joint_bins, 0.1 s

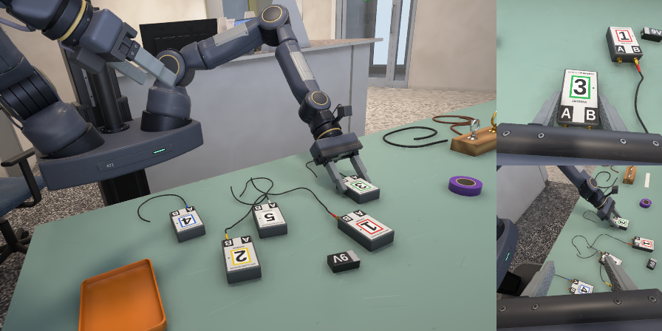R joints -4 35 7 75 26 76 82, 512 -30 308, -15 74 -66, 98 21 0, 74. L joints 47 58 32 88 27 -2 89, 643 337 20, 73 -21 -65, -28 -96 0, 54. Torso joints 502. Camera 1022 -207 362, -76 52 -40, 59 80 -9

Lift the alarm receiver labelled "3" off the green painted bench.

128 128 128 128 128 128 128 173 127 125 127 130 129 129 129 103 128
